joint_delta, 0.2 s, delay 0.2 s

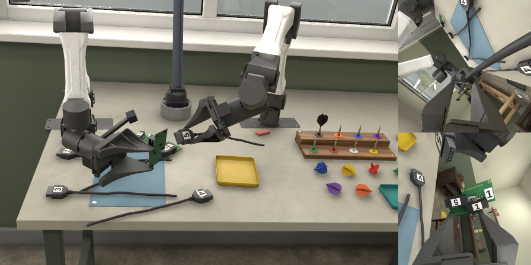R joints 3 21 140 -65 43 93, 462 -124 930, 64 76 -6, 13 -3 99, 54. L joints 27 19 96 27 35 -1, 378 -16 941, -5 -89 -45, 72 28 -63, 36. Camera 1352 -203 1500, -86 18 -49, 16 98 8

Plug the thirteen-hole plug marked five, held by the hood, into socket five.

R500500500500500500490 L485482593318458721490
